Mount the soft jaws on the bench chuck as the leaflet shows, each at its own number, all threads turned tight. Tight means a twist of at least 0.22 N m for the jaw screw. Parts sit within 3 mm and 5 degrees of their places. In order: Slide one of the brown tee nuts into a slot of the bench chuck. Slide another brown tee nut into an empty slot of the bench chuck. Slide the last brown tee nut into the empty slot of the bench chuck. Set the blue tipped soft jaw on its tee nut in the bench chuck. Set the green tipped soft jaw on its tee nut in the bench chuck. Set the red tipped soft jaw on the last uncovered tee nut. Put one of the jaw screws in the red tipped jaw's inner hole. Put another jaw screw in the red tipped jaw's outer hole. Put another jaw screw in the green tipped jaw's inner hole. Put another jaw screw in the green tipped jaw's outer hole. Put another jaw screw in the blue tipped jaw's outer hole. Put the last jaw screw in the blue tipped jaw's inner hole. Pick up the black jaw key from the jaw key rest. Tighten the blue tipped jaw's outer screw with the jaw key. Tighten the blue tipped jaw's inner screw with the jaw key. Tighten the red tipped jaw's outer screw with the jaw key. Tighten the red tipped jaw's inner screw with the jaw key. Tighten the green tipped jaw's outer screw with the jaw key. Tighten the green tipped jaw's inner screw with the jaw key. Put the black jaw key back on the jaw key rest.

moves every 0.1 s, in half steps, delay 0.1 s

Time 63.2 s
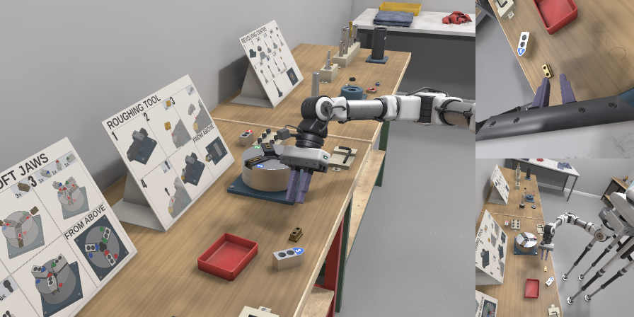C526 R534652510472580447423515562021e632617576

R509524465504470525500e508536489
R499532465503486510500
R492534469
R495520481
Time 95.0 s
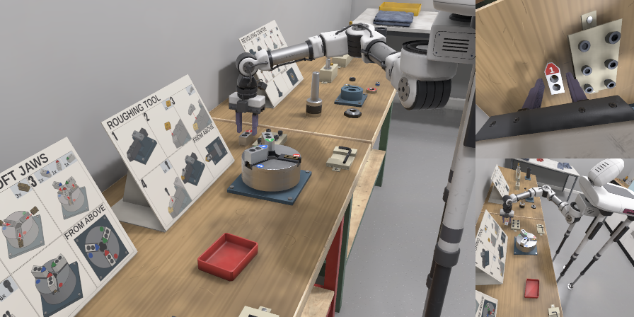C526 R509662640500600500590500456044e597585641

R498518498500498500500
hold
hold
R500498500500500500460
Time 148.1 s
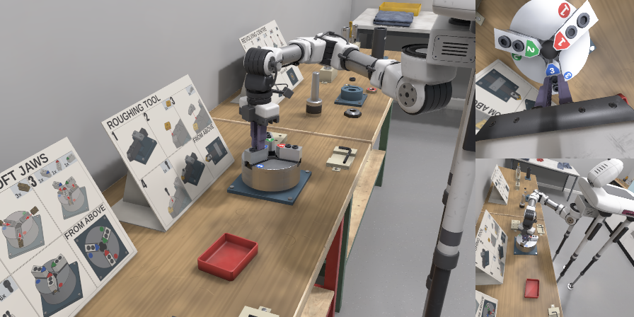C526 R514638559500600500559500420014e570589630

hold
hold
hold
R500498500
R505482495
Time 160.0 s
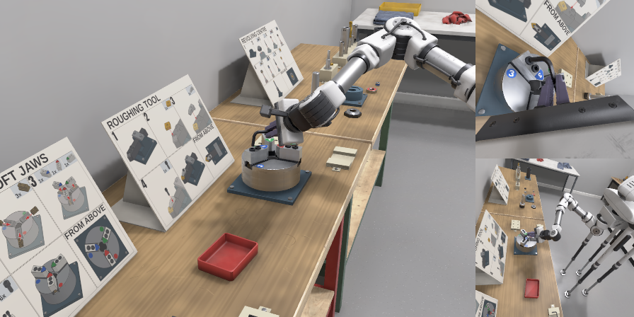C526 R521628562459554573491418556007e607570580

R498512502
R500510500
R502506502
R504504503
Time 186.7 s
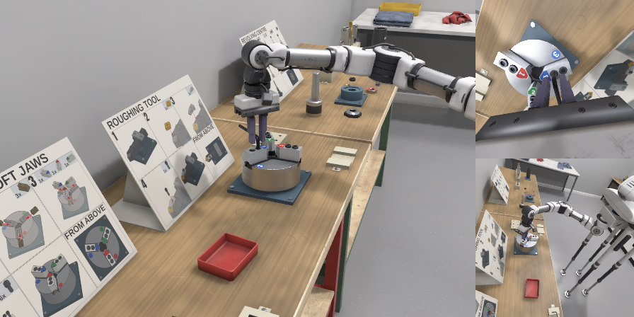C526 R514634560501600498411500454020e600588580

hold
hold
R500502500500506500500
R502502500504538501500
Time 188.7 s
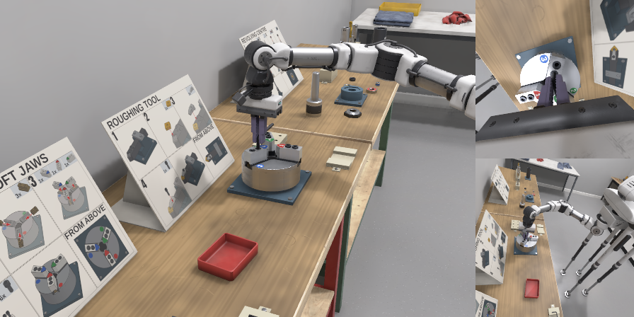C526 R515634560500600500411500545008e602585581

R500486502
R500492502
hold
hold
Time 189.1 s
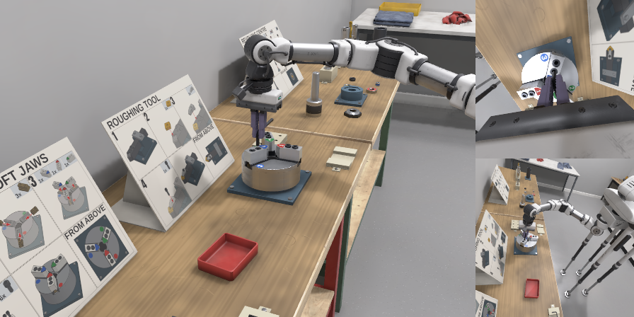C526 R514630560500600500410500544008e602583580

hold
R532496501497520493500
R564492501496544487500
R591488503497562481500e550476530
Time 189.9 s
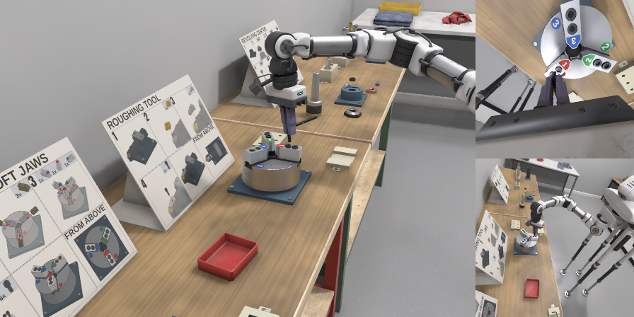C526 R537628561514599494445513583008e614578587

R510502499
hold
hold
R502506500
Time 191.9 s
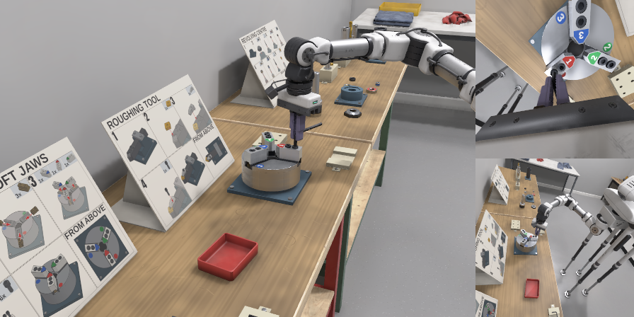C526 R540632560500600500436500576008e624579592

R500506500500512500500
R500504500500514500500
R500502500500514500500
hold
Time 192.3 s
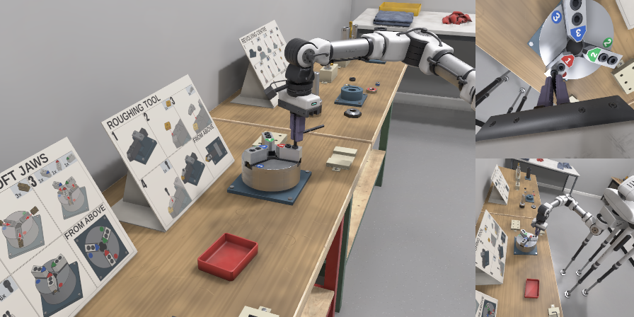C526 R540633560500600500443500582008e624579592

R500502500
hold
hold
R500502500500500500513
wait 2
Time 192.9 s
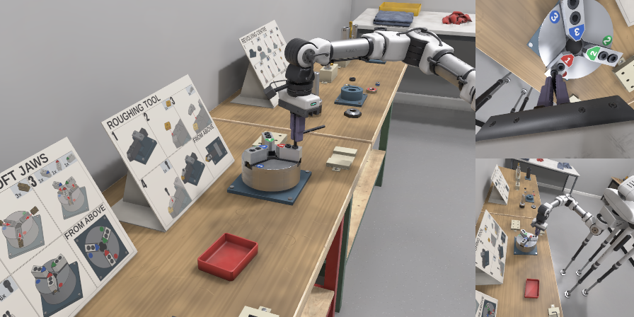C526 R540633560500600500445500583008e624579592

hold
hold
hold
R491498493
R472494482
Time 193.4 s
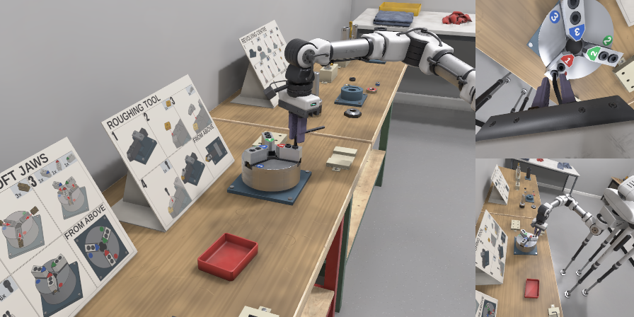C526 R540633560500600500445500583021e624579592

R456490480500500500492
R448490484
R458492510500496500479
R479496547500492500500
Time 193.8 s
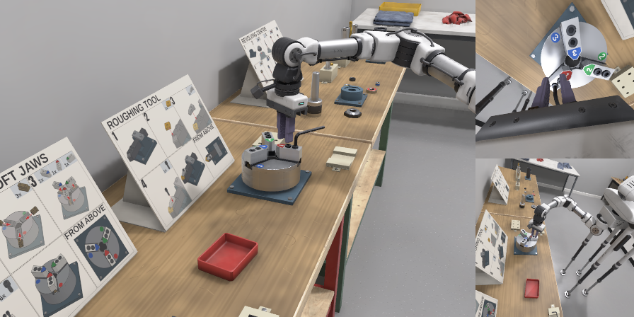C526 R531631557500600500444500583021e616578588

R514500569500486502500
R555500567500484502500
R582500534500482500500
R593500487500482500500
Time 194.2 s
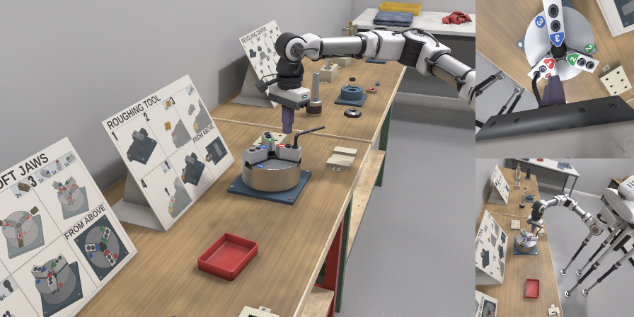C526 R537631570500600500436500577000e622579591

R573500446500482500500
R536500416500482500500
R489500409500482498500
R444502423500482498500
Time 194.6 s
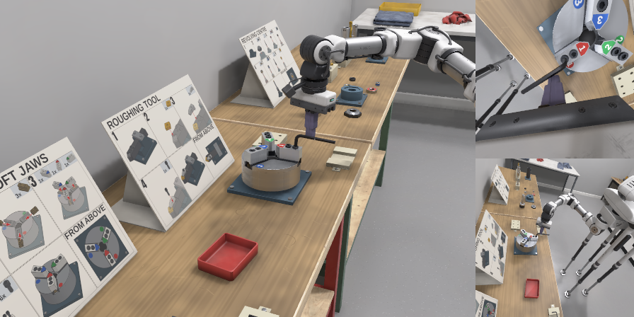C526 R549631557499600500426499567000e632578595

R417502462498482500500
R408502509498482500500
R428500552500482500500
R464500584500482500500
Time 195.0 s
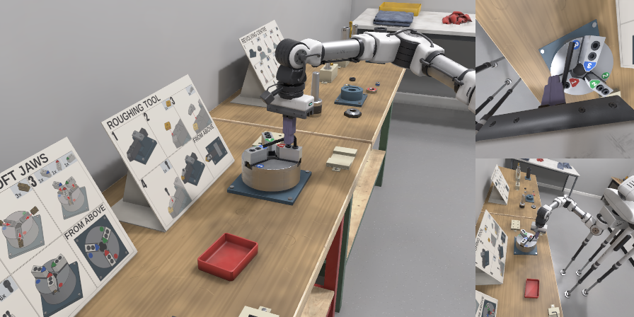C526 R532631553500600500418501557000e616579588

R511500593500482502500
R555502579500482502500
R583500538502482500500
R593500489502482500500
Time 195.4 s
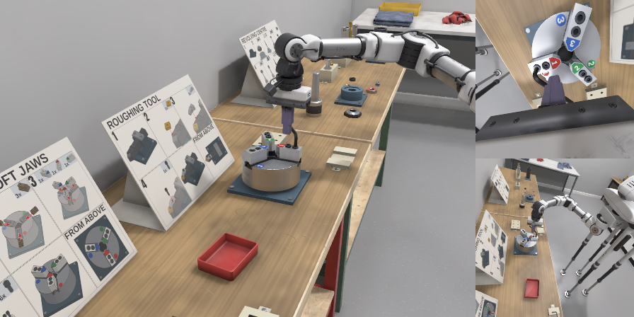C526 R537631570500600500411500545000e622581591

R573500446500482500500
R537500414500482500500
R491502410500482498500
R444502423500484498500
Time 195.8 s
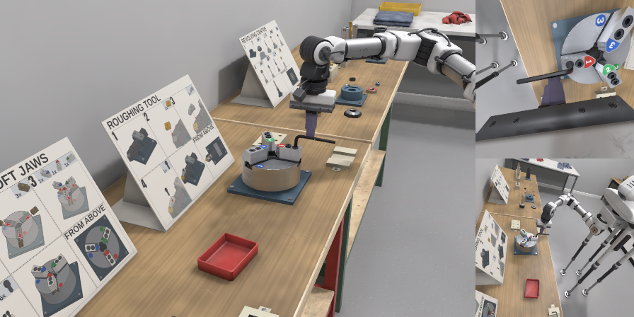C526 R549631557499600500405499532000e632580595

R417502462498484498500
R410500509498482500500
R427500554500482502500
R463500586500482502500
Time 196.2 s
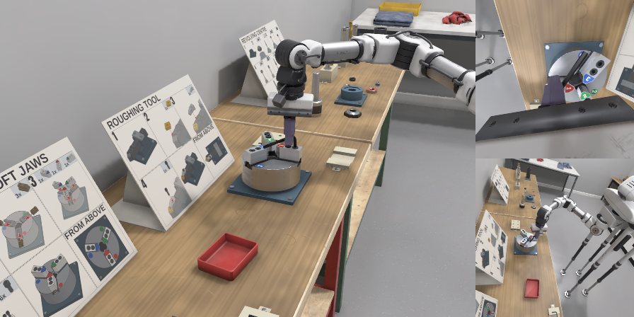C526 R532631553500600500402501520000e616580589

R509502590500482500500
R554500576500482500500
R581500538502482502500
R592500493502482502500e581506530
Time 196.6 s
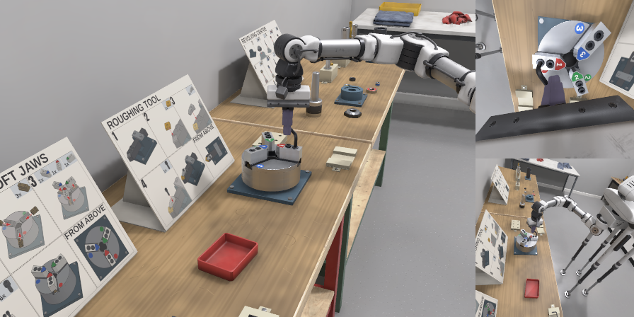C526 R537632569500600500400500507000e621582591

R574500448500482500500e550508517
R538500417500482498500
R491502410500482498500
R444502423500482498500
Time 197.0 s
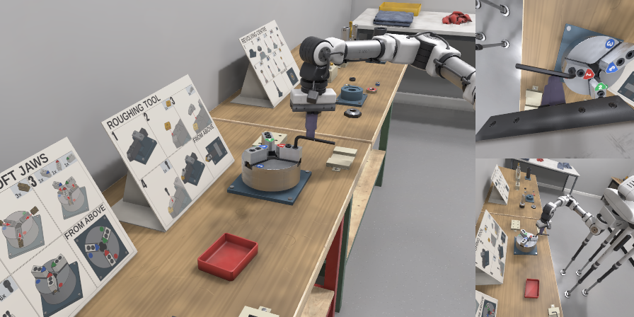C526 R549632557500600501400500493000e632582595

R419502460498482500500
R408500507498482500500
R428500552500482500500
R461502585500482500500
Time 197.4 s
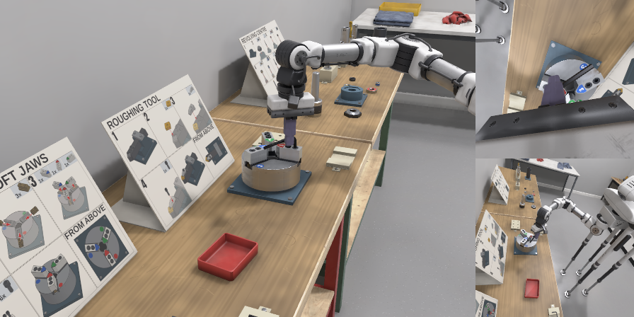C526 R532632553501600500402500480000e615582589

R509502592500482502500
R554500576500484502500
R581498538502482502500
R592500493502482500500
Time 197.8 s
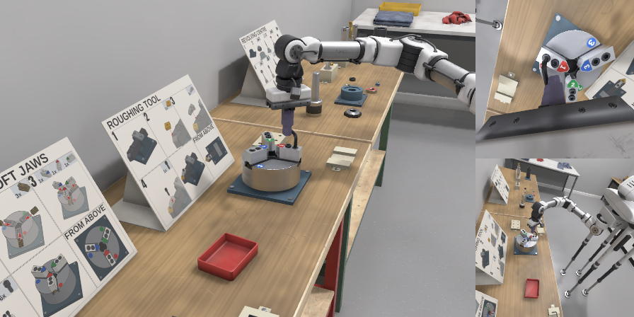C526 R537632569500600500406500467000e621584592

R574502448500482498500
R538500417500482498500
R491500410500482498500
R446500424500482500500
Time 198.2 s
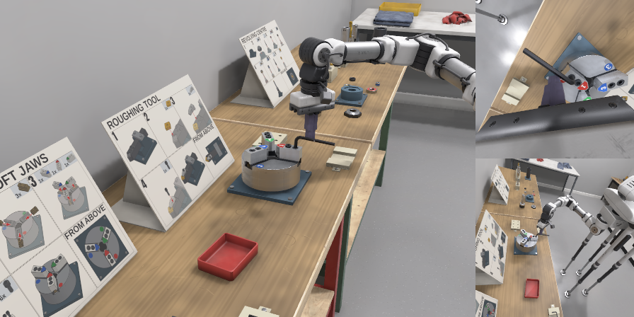C526 R549632557500600500411500454000e631584595

R419502460498488500500
R408502507498494500500
R424500548
R457500571
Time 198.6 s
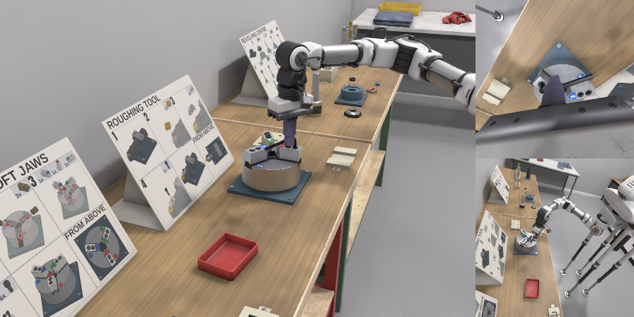C526 R532632553500600500415500447000e615583589

R489500573
R510500560
R514496532
R502486498
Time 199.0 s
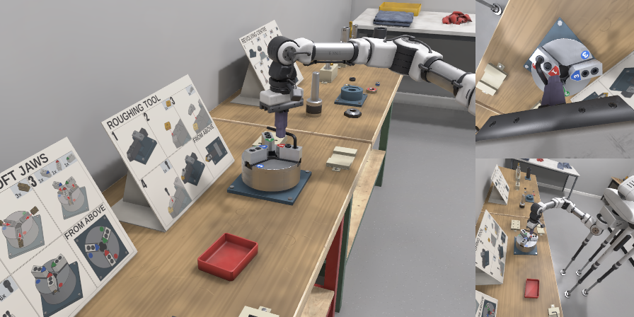C526 R530632566500600499415500447000e616584590

R503478476502500500526
R518474470
R536480477
R544490488
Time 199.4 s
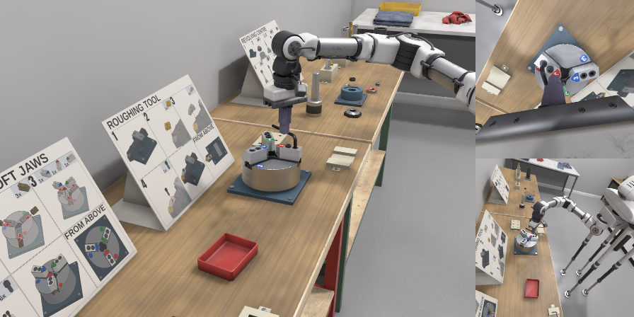C526 R533628562500600500415500447000e617582590

R535498495
hold
R504502499
hold
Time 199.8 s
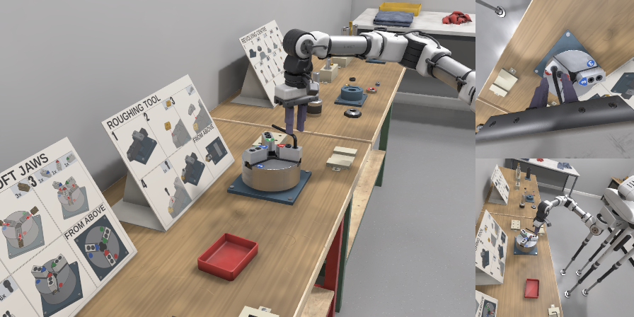C526 R539627561500600500415500447026e622581592

R500500500
hold
hold
R500518500496500497497
R500534500494500497494
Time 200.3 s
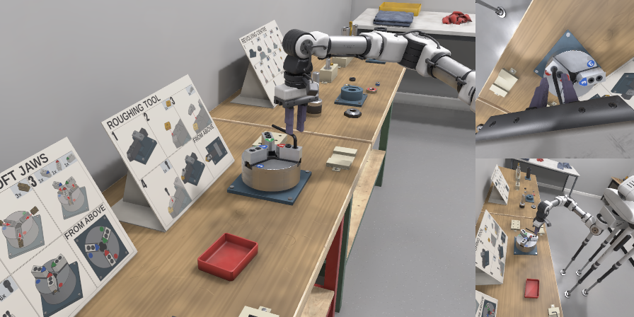C526 R539627561500600500415500447026e622581592

R500534502
R500522500
R500510500
R500504500500500500480
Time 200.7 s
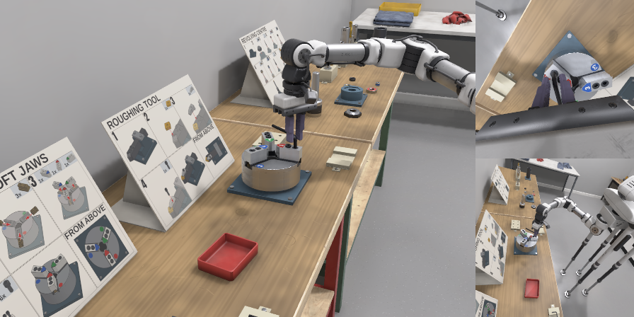C526 R539634561501600498415500447020e622585592

hold
R500502500
hold
R500502500500506500500
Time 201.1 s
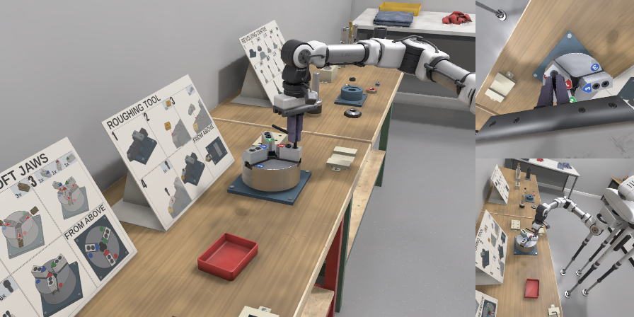C526 R539634561501600498415500447008e622585593

R502502500502538500500
R502504500506572501500
R502504500504590501500e506492501
R502504500502594500500
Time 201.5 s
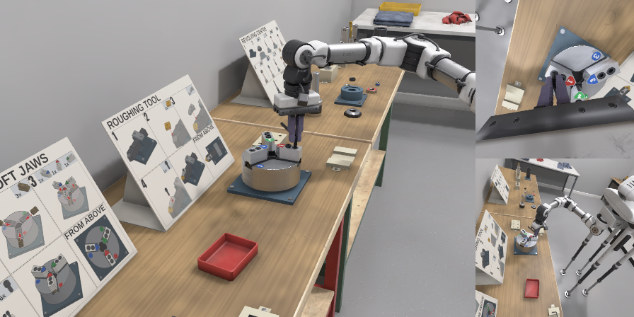C526 R539634561500600500402500480008e623583592

R502504500500594500500
R502504498500588500500
R500504500500556502500
R500504500498524502500
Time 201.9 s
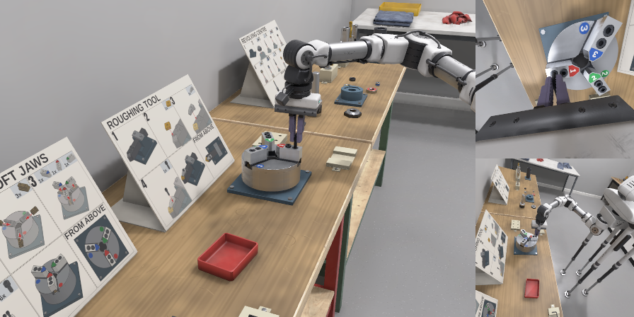C526 R540634561501600501409500541008e623581592

R498504500498508502500
hold
R498504500500504502500
R498504500500516502500
R498504500500526502500
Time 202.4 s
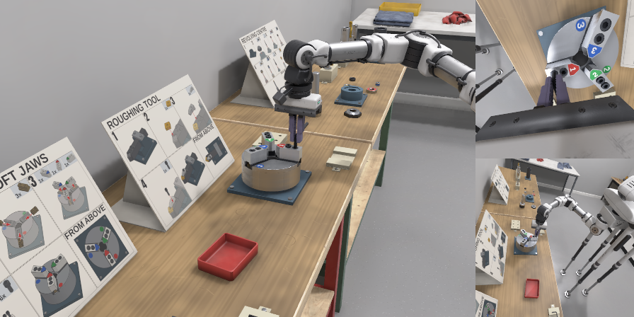C526 R540634561501600500411501545008e624580592

R498504500500522502500
hold
hold
R498504500500490502500
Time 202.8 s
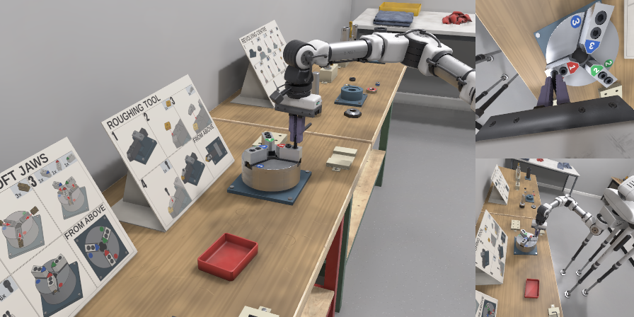C526 R540634561501600500417501555008e624580592

R498502502500478502500
R498500502500484502500
R498496500500494502500
R498488500
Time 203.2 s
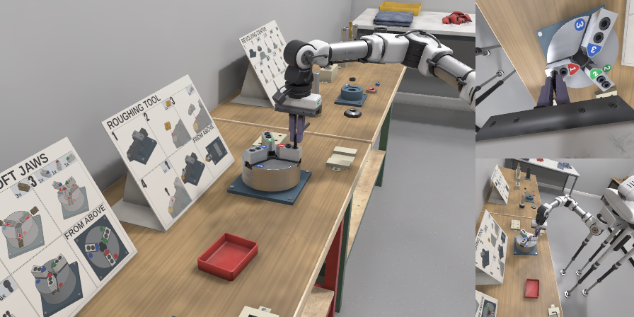C526 R540634561501600500412501547008e624580592

R498480500
R498480500
R500486500
hold
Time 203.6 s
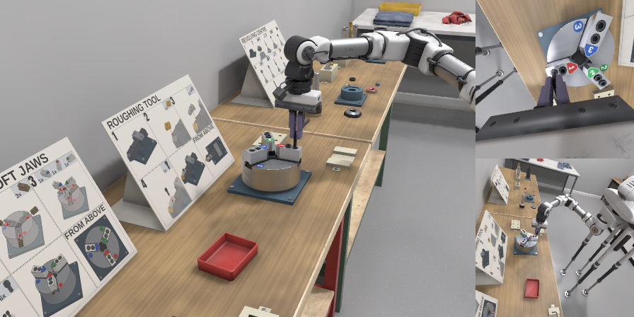C526 R540631560500600500411500546008e624579592

R500496500
R500498500
hold
R500500502500504498500
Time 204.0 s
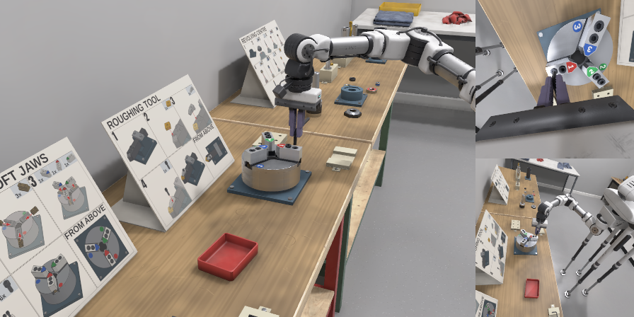C526 R540630561500600500411500546008e624578592

R495500503499526494500
R489500505498548488500
R485500504498560486500
R485500504498562484500
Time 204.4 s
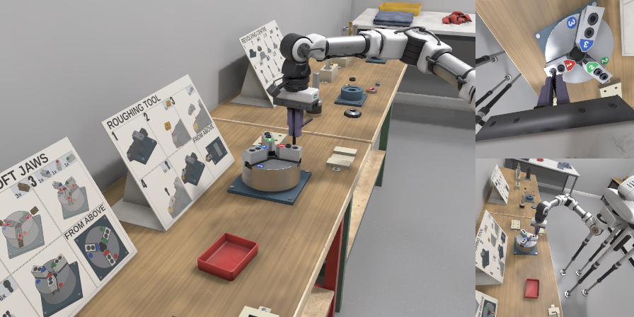C526 R539630561504600499421504562008e621578591

R487500506500562484500
R487500506502558484500
R492506503501536490500
R496512499
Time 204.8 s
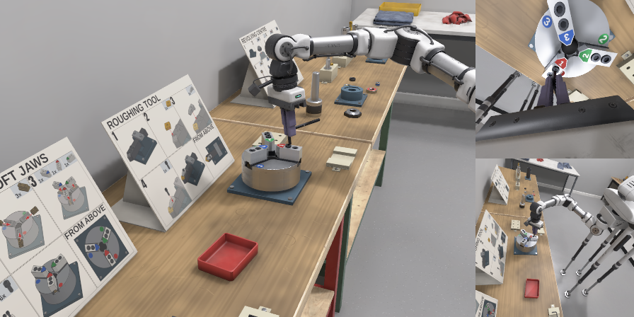C526 R536630562515599494458512590008e615576587

R498510502500502500500
R498506502
R496506501502500502500
R495506503503500505500
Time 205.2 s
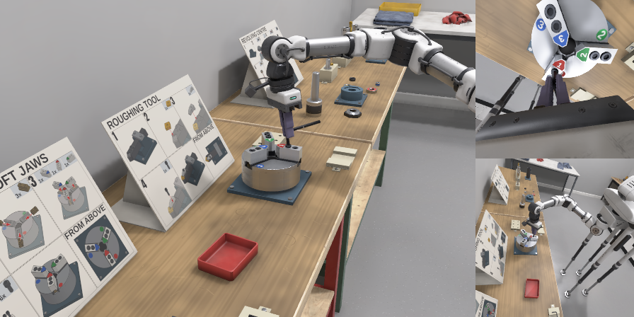C526 R535631562516598493464512592008e613577587

R498506502506498515500
R502506500509498523500
R502506498509496522500
R502506498508490515500
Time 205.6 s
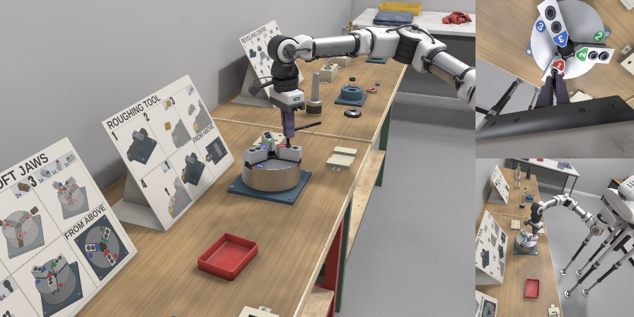C526 R535631562507600497462506593008e618575588

R502508500503478508500
R502504500499468504500
R500500500500464500500
R500498500500466500500
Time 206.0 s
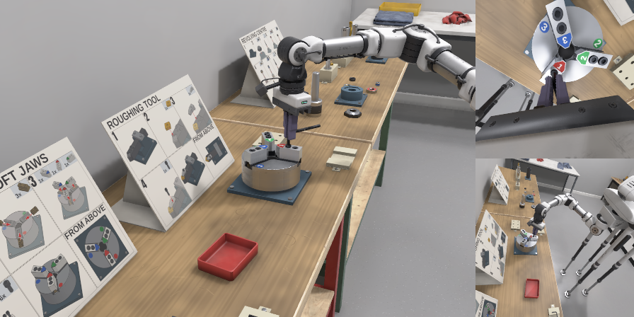C526 R536632562500600500449500586008e622576590

R500500500
R500500500500500500500
R500502500498514498500
R500504500498524498500
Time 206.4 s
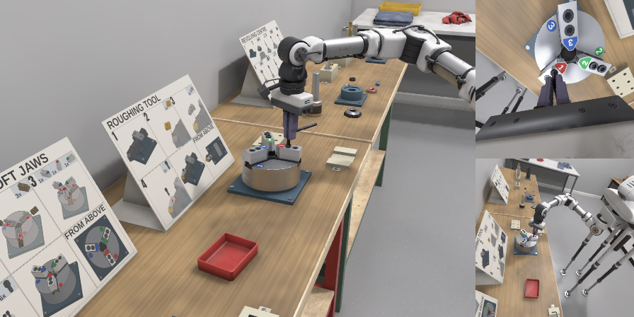C526 R536632562500600501439499579008e621576590

R502504500500524500500
R502506500502518500500
hold
hold
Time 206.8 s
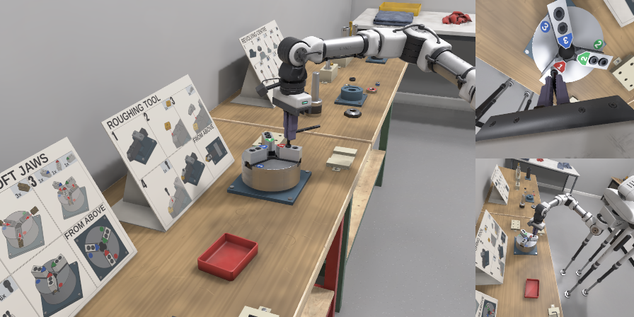C526 R536632562500600500452500587008e622576590

hold
R500506500500502500513
hold
hold
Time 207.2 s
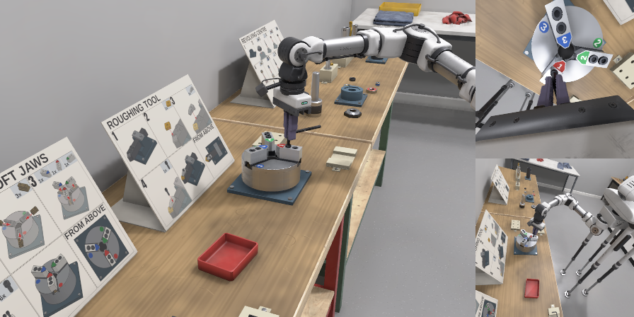C526 R536632562500600500453499588009e622576590

hold
R491496495
R472492486
R454490483498498500492
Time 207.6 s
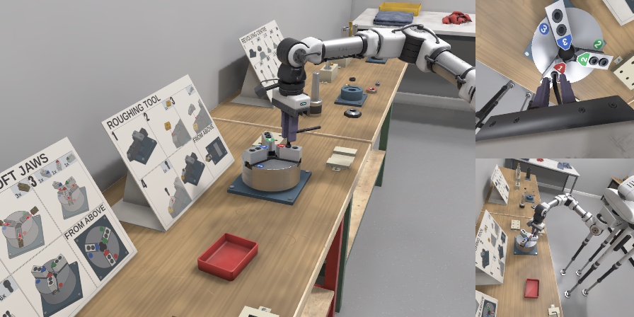C526 R534633561500600500453500588021e621576590

R445488488
R460490514500496500479
R483496550502492500500
R521500568500486500500
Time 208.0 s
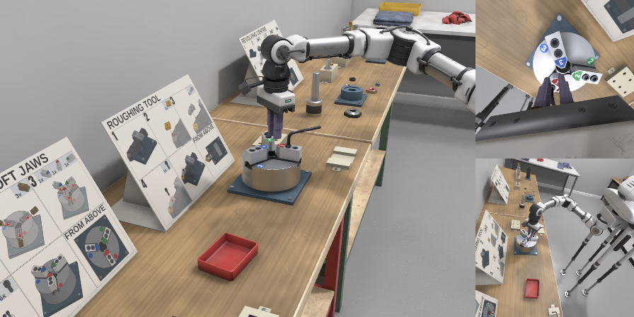C526 R525631562500600500451500587008e612576586

R562500560500484502500
R585498524500482502500
R590498481500482500500
R565500439500482498500
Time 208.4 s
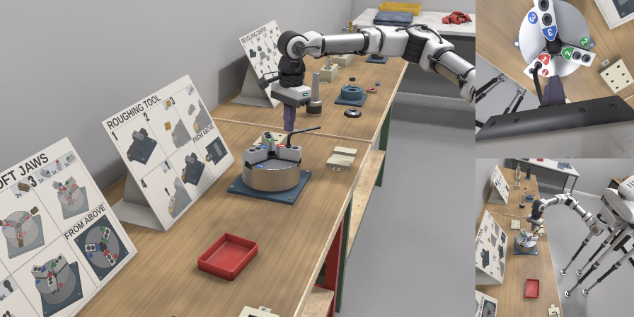C526 R538631571499600500441500581000e624576591

R529502411500482498500
R483502411500482500500
R437500430500482500500
R414500469498482500500
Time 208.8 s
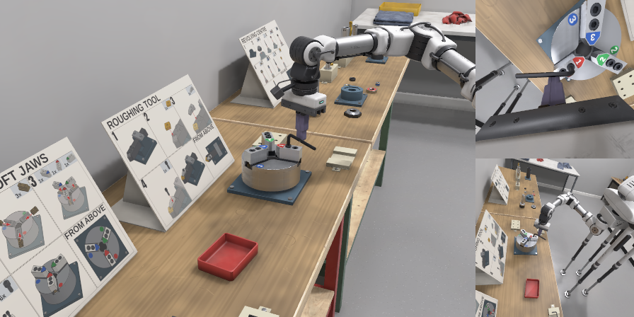C526 R541631554500600500430499572000e626575592

R411502517498482500500
R435502561500482500500
R471500589502482500500
R517500589502482502500
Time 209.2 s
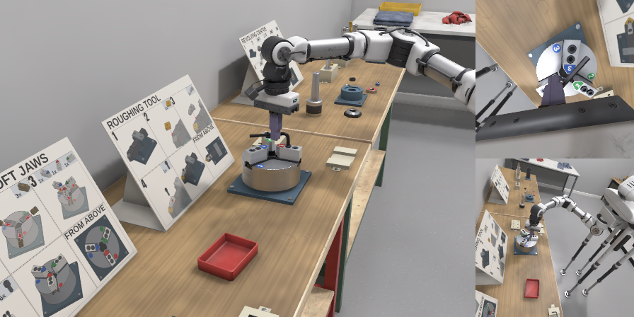C526 R525631560501600500421501562000e611577585

R563502570500482502500
R587500529500482500500
R589500483500482500500e578504532
R565500441500482500500
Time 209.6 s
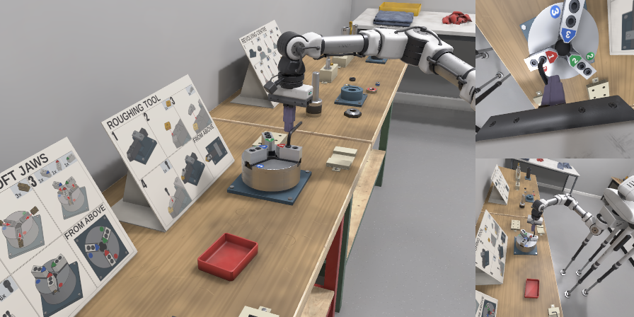C526 R538631571500600500414500550000e624578592

R529500411500482498500
R483500411500482498500
R440502429500482500500
R415502470498482500500
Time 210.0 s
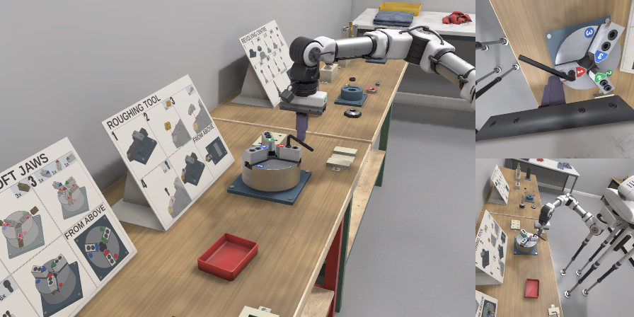C526 R541631554500600500408500538000e625578592

R411502517498484500500
R433500561500484500500
R471500589502482500500
R517500591502482500500
